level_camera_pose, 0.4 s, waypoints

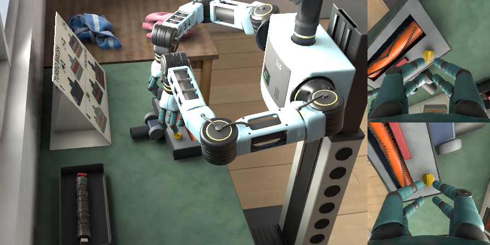R -31 1020 1397, 0 100 0, -100 0 -1, 15, tips 19 -16 130, 19 15 130, -19 15 130, -19 -15 130. L 1 1009 1221, 0 100 0, -39 0 -92, 16, tips 19 17 130, 19 -15 130, -19 -15 130, -19 15 130. Base. Camera 1905, 2 63 77, 100 -4 0
R492755599500600500400500499015t500500500i500500500m500500500r500500500 L500752555500600500461500408016t500500500i500500500m500500500r500500500 B500500500

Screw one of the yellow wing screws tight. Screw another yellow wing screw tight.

R493759599500600500400500500009t500503501i500497501m500497501r500504501 L501759556500600500447500415009t500495500i500503501m500504501r500497501
